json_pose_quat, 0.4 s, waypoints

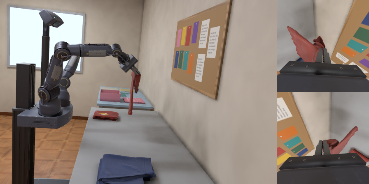R 635 -224 518, 69 42 -58, -64 0 -77, 4. L 634 225 517, 70 -42 -58, 64 0 77, 3. Base. Camera 477 -1767 642, 11 98 -16, 99 -10 10
{"right": {"position": [0.635, -0.224, 0.518], "rotation": [0.430, -0.692, 0.560, -0.152], "gripper": 0.004}, "left": {"position": [0.634, 0.225, 0.517], "rotation": [0.431, 0.689, 0.563, 0.153], "gripper": 0.003}, "base": [0.000, 0.000, 0.000]}

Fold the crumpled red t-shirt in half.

{"right": {"position": [0.631, -0.224, 0.520], "rotation": [0.431, -0.691, 0.559, -0.154], "gripper": 0.000}, "left": {"position": [0.630, 0.226, 0.519], "rotation": [0.432, 0.688, 0.562, 0.155], "gripper": 0.000}, "base": [0.015, -0.002, 0.000]}
